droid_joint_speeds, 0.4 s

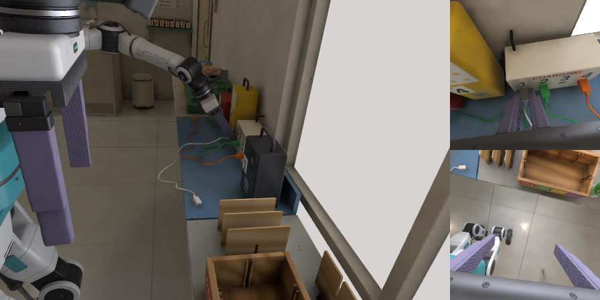R joints 152 76 -114 118 -59 115 -135, 301 -360 278, 0 0 -100, 0 -100 0, 128. L joints 90 40 -100 84 -115 55 49, 673 224 55, 57 -5 -82, -8 -100 0, 17. Torso joints 349. Base. Camera 378 -672 488, 26 85 -46, 96 -25 8

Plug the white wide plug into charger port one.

[0.00, 0.00, 0.00, 0.00, 0.00, 0.00, 0.00, 0.00, 0.00, -0.01, 0.00, 0.00, -0.01, 0.01, 0.02, 0.78, 0.000, -0.001, 0.000, 0.002]
